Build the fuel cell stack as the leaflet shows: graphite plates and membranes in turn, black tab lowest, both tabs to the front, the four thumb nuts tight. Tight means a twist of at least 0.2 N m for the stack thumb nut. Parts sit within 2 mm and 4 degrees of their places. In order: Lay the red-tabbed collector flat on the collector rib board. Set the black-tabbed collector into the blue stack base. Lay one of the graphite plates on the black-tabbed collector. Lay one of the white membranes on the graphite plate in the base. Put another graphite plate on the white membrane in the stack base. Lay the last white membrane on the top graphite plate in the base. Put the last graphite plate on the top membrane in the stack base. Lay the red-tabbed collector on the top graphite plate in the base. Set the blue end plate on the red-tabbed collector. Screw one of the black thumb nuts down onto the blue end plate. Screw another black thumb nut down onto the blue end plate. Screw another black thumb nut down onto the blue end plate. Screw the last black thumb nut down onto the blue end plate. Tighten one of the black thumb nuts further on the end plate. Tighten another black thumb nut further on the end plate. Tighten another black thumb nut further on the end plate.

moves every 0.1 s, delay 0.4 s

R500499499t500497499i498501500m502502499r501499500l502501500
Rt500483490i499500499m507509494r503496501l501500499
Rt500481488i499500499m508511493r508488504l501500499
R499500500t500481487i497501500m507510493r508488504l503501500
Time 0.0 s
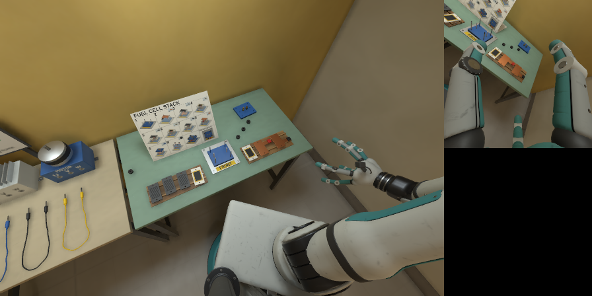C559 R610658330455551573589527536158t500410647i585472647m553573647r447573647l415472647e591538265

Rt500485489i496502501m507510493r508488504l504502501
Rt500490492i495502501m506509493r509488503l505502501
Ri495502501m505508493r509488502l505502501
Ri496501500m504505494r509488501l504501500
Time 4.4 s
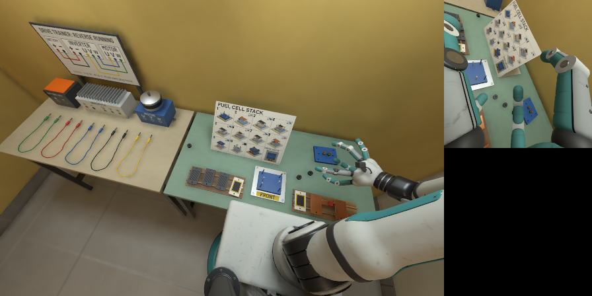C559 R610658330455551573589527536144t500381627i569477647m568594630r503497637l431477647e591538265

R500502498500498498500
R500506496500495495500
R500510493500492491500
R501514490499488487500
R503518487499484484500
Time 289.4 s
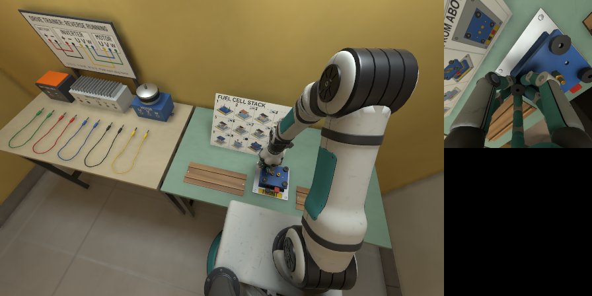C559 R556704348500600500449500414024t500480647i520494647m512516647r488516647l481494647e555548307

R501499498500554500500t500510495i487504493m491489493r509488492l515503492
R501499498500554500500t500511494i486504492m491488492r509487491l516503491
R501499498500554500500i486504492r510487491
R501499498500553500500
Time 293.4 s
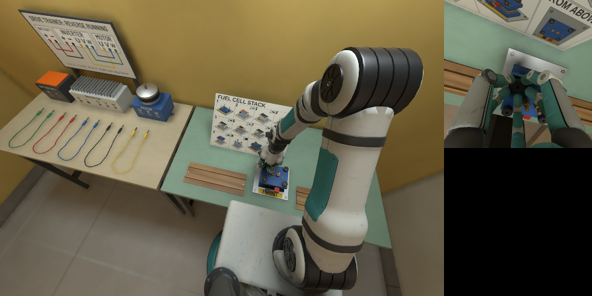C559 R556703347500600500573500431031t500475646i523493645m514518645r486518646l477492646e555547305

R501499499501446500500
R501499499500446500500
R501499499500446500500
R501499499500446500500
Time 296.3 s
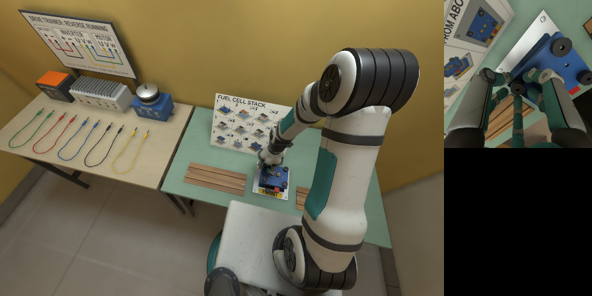C559 R556704348500600500454500411038t500473647i526492647m516521646r484522647l474492647e555548306

R501500499500508500500t500506497i491503496m494492496r506492496l509503496
R501500499500525500500t500510494i485505492m491487492r509488492l514505492
R501500499501543500500i487504493m492490494r508489494l513504494
R501499499501552500500t500511494i484505490m491489492r509487491l516504491
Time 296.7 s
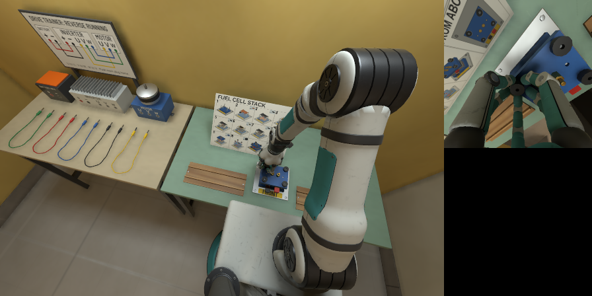C559 R556705347500600500453500412027t500479647i520494647m513518647r487517647l479493647e555548307

R501499499500553500500t500512493i482506488m489487490r510484489l518504489
R501499499500553501500t500514492i479507487m488485488r512482487l521504487
R501499499500554500500t500516491i477508485m486482486r514480485l524505485
R501499499500554500500t500515492i479508486m487484487r513481486l522504487
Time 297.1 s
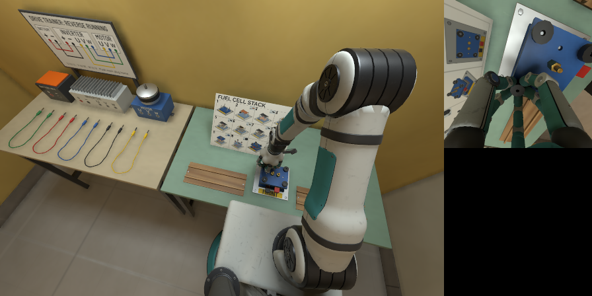C559 R556705347500600500419500441021t500482645i517494646m511514645r489516645l482495645e555549307

R501499499500553500500t500516491i476508484m486482485r514479484l524504485
R501499498500554500500t500517490i475508483m485481485l525504484
R501499498500554500500m485482485
R501499498500553500500t500516491i476507484r514480484l524504485
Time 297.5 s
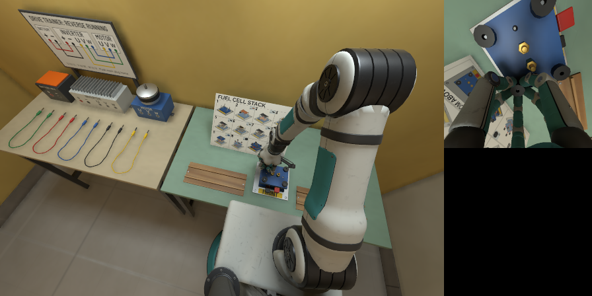C559 R556705347500600500401500517020t500482645i517495645m510514645r489515645l482496645e555549307

R501499498500553500500
R501499498500554500500
R501499498500554501500t500515491i477507485m486483486r514480485l524503486
R501499498500553501500
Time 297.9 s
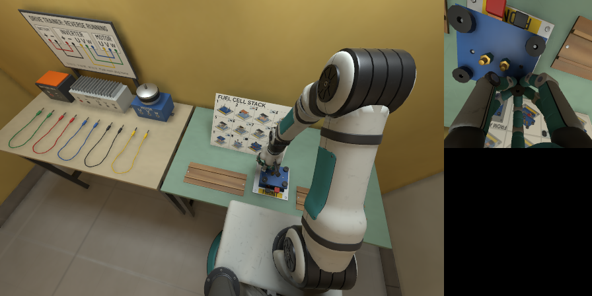C559 R556705347500600500443500582019t500482645i517495645m510514644r489515645l482496645e555549307

R501499498500553500500
R501499498500554500500r513481486l523503486
R501499498500554500500
R501499498500553500500
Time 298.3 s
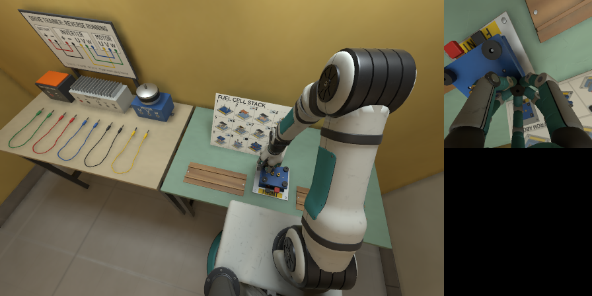C559 R556705348500600500520500598019t500482645i517495645m510513644r489515645l482495645e555549307

R501499498500553500500i478506485m486484487r513482486l523502486
R501499497500554500500
R501499498500554500500
R501499498500554500500
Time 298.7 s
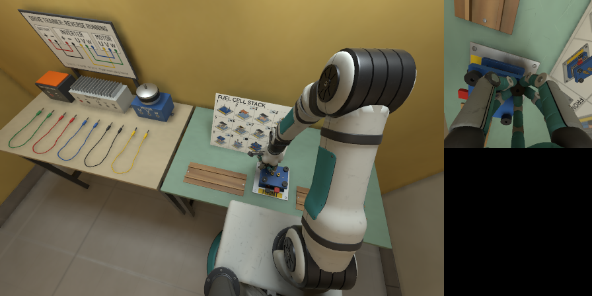C559 R556705348500600500584500554019t500482645i517495645m511513644r490515645l482495645e555549307

R500499498500553500500
R500499498500553500500
R500499498500554500500
R500499498500554500500
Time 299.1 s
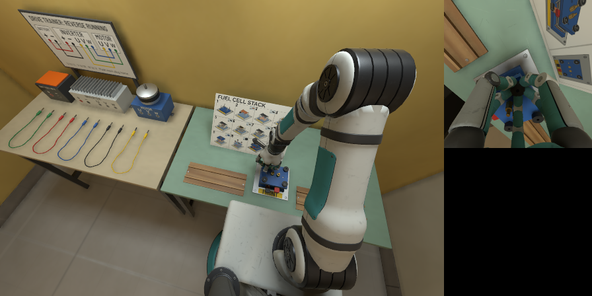C559 R557705347500600500598500478019t500482645i517494645m510513644r490515645l483495645e555549307

R501499498500550500500
R501499498500531500500
R500499498500511500500
R500499499500502500500
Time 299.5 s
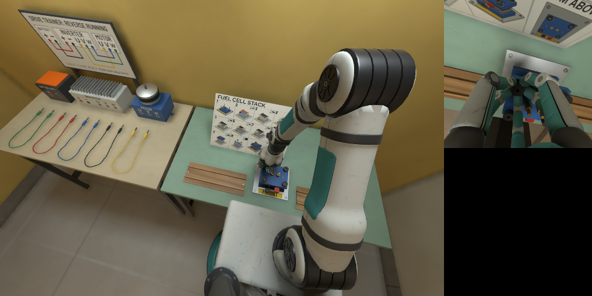C559 R556705347500600500552500415019t500482645i517494645m511513644r490515645l483495645e555549307

hold
Rt500513493i480506488m487487489r511484489l521501488
Rt500508496i487504493m492492494r507490494l513500493
R501498499500499500500t500503499i496501498m497497498r502497498l505500498
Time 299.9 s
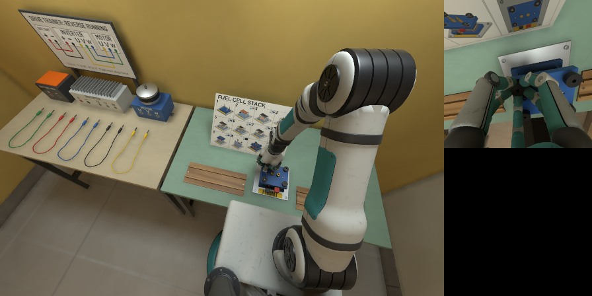C559 R556705347500600500517500401019t500482645i517494645m510513644r490514645l483495645e555549307

R501497499t500500499i500500499m501500500r500500499l500501500
R500496499500498500500t500500499i500500499r500500499l500500499
R500495499500494500500t500500499i500500499m500500499r500500499l500500499
R501494499501477500500t500499500i500500499m500500499l500500499
R501494498501458500500t500497500i502499500m501502499r499502500l497499500
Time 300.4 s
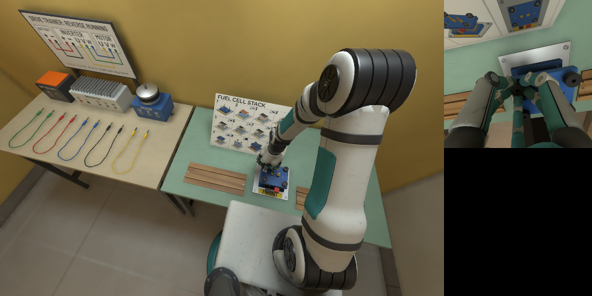C559 R556705347500600500518500402021t500481646i518494646m511514645r489515645l482494646e555549307

R501496498500448500500t500494500i505498500m503505500r497505500l494498500
R501499499500446500500t500494500i506498501m504507501r496506501l494498501
R501500500500446500500t500496501m503505502l495498501
R501499499500446500500t500498501r498502501
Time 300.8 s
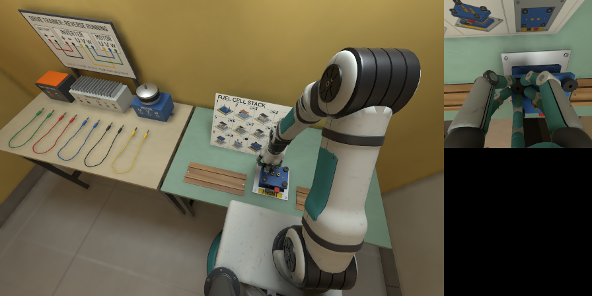C559 R556703347500600500541500409025t500479646i520494645m512515645r488516645l481494645e555548306

R501499498500446500500m501501501r499506502
R501499498500446500500i501500501l499499501
R500499499500446500500m500501500r500501501
R500500499500446500500
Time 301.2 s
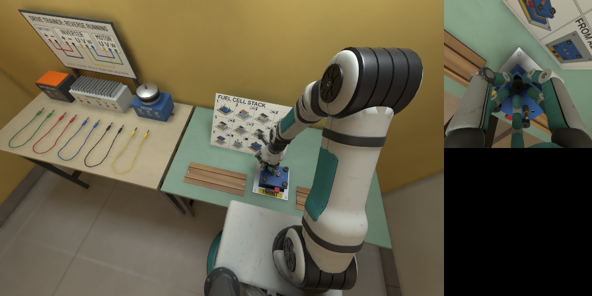C559 R556703348500600500594500465036t500473646i525492646m516521646r485519645l475492646e555547305

R501500499500446500500
R501499499500446501500
R502499499500446501500l497503501
R502500498500446500500l495502501
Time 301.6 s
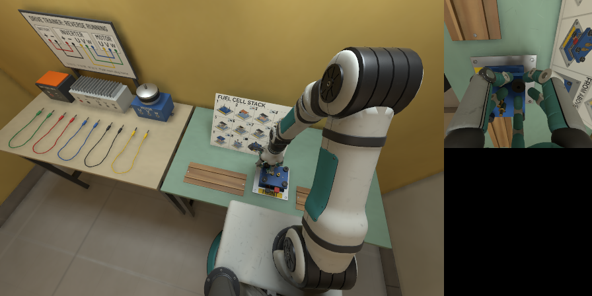C559 R556703347500600500590500544040t500472647i526491647m516522646r484523647l473491647e555547305

R501499499501446500500l498501500
R500499499500446500500l499501500
R501499499500446500500
R501499499500446500500
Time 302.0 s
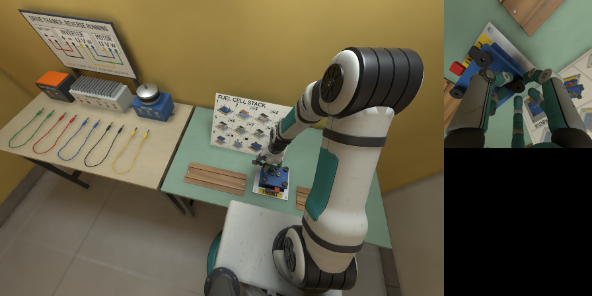C559 R557703347500600500532500595040t500472647i526491647m516523646r484523647l475491647e555547305

R501499499500447500500
R500499499501446500500
R500500498501446500500
R501499498500446500500
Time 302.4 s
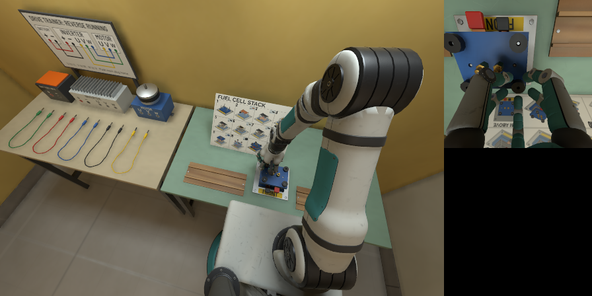C559 R557703347500600500453500589040t500472647i526491647m516523646r484523647l473492647e555547306

R501499499500446500500
R501499500500446500500
R501500499500446500500
R502501498500446500500i502495501
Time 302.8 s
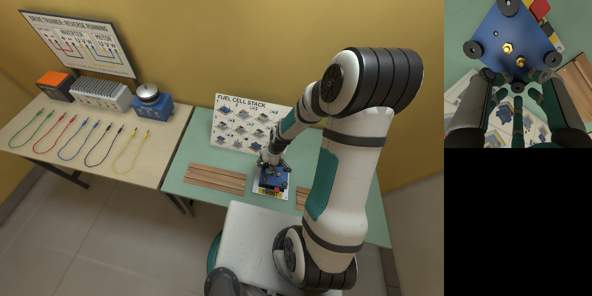C559 R556703347500600500404500528040t500472647i526491647m516523646r484523647l473492647e555547305

R501502498501446500500
R500503498501450500500i501499500
R500502499500469500500i501500500
R501500499500489500500
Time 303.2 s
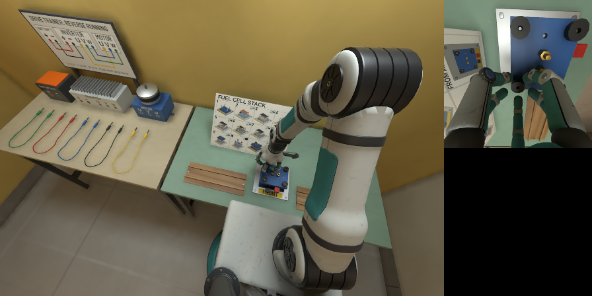C559 R557703347500600500413500451040t500472647i526492647m516523646r484523647l473492647e555547306

R501499499
hold
Rt500502500i498501500m500499500r501498500l502500500
R500500499t500505500i495502500m498496500r503495500l505501500
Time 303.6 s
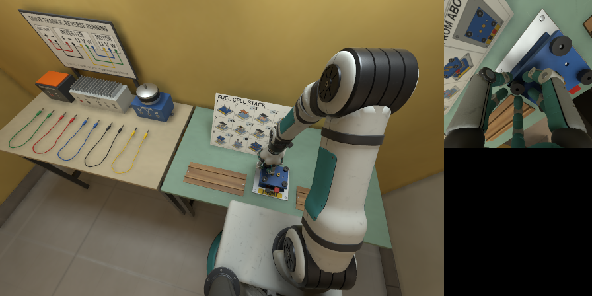C559 R556704347500600500454500411040t500472647i527491647m516523646r484523647l473492647e555548307

R500501499t500508500i492503500m495493500r505493500l508502500
Rt500505500i495502500m494492500r503495500l505502500
R501500499500501500500t500505500i494502500m497496500r503495500l505502500
Rt500501499i498501499m499499499r501498499l501500499
R501499498500501500500t500509495i487504493m493491493r508489493l513504493
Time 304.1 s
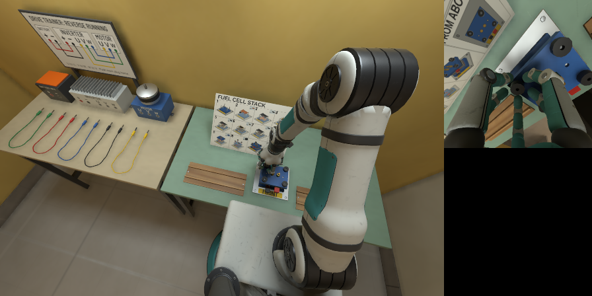C559 R556704347500600500454500411037t500474647i525492647m516522646r485521647l475492647e555548307

R501500498500502500500t500517490i477507485m487481486r515480484l523507485
R501500499500507500500t500522487i471510479m483477481r519475478l529509480
R501500499500525500500
R501500499500544500500r518475479
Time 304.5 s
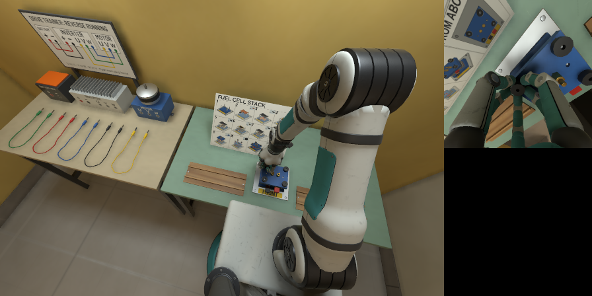C559 R556705347500600500453500412024t500480647i519494647m511516647r488516647l480494647e555549307

R501500498500552500500l528507481
R501500498500552500500i473511480m483478481r517474478l528506481
R501500498500553500500
R501500498500554500500
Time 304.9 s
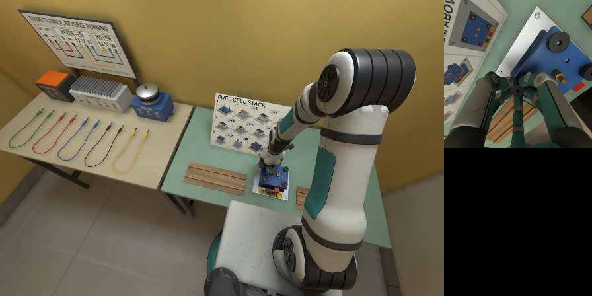C559 R556705347500600500439500421019t500482645i516493645m510514645r490515646l483496645e555549307

R501500498500554500500i474512480
R501500498500554500500
R501500498500553500500i474514480m482479481l528504481
R501500498500553500500
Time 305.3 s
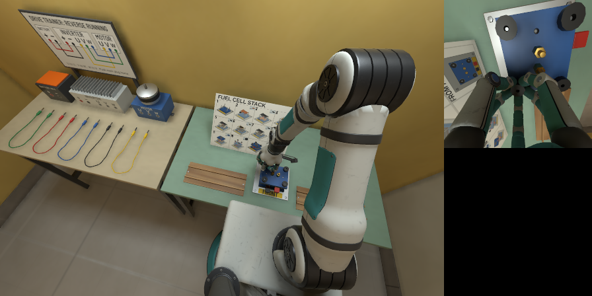C559 R556705347500600500401500486019t500482645i516493645m510513645r490515646l483496645e555549307

R501500498500553500500i474515480m481479481r516473479l528502481
R501500498500554500500
R501500498500554500500
R501500498500555500500i474516480m480480481r515473479l528501482
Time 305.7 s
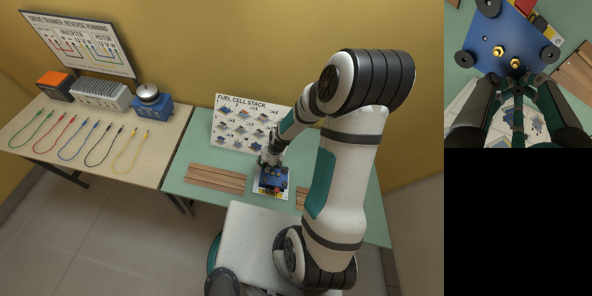C559 R556705347500600500421500561019t500483645i516492645m511513645r490515645l483497645e555549307

R501500498500554501500
R501500498500552500500i474517479m478481481r514473479l529500481
R501500498500537500500
R500500498500517500500i474518479l528498482
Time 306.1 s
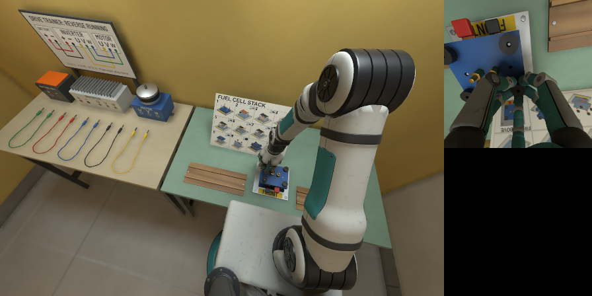C559 R556705348500600500487500599019t500483645i516492645m512513645r491515645l483497645e555549307

hold
hold
R501500498500512500500m477482480r512472479l529497481
R501500498500522500500
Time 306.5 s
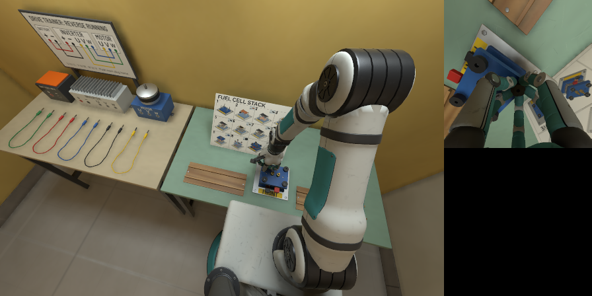C559 R556705348500600500554500584019t500483645i517493646m512512645r492515645l483497645e555549307

R500500498500517500500i473512479m476483480
R500500498500507500500
Ri473506481m480481481r517475479l528502481
Ri475502483m483480482r519477479l528505481
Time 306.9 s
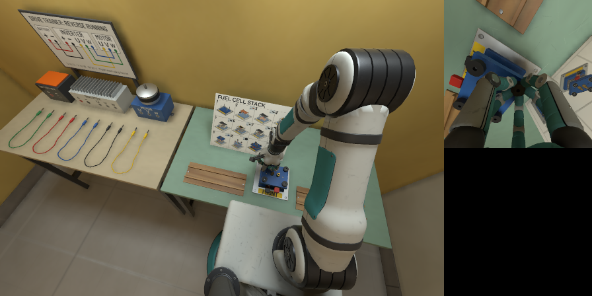C559 R556705348500600500562500579019t500483645i518497646m512512645r492515645l483497645e555549307

R501500497500503500500t500521487i475501484r521478480l528506481
R501500497500520500500i474500484
R501500497500539500500
R501500497500548500500i473500482r520477479l528505481
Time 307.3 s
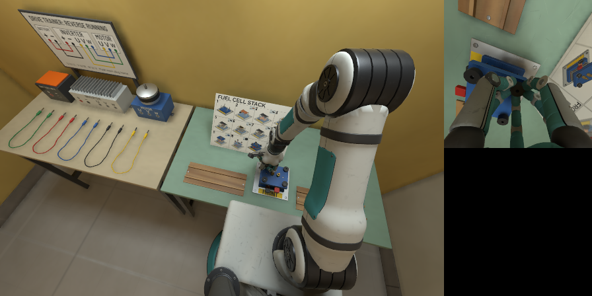C559 R556705348500600500573500568019t500482646i516503644m507515644r486512645l483492645e555549307

R500500498500546500500i472503481m479482482r517476479l529502481
R500500498500530500500i472507480m475485482r513474480l529497482
Rm472488482r509473480l529492481
Rt501521486i473512480m470489482r507472481l529489482
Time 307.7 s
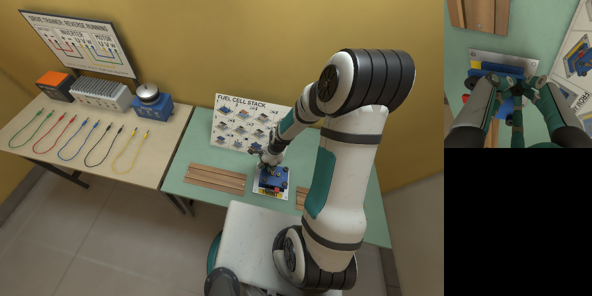C559 R556705348500600500590500545019t500482645i517498645m511513644r490514645l483496645e555549307

Rt501521486i473513480m470490482l530487482
R500500499500503499500t501522486m469490482r506471481l530486482
R500500499500510499500t501522486i474514480m468491482l530485481
R501500499500515500500t501522486r505471481l531484481
